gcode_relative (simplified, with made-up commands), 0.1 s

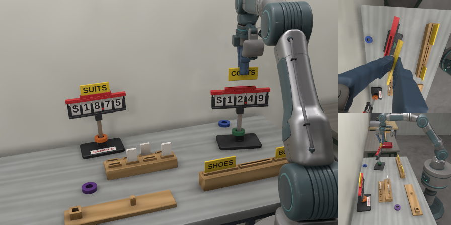R 608 -303 320, 5 -2 -100, -89 46 -5, 5. Base. Camera -397 604 747, 79 -46 -40, -52 -86 -4

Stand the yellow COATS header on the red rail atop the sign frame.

G91 G1 X7.0 Y-3.5 Z-1.6 A0.5 B1.0 C-0.2 S0.0
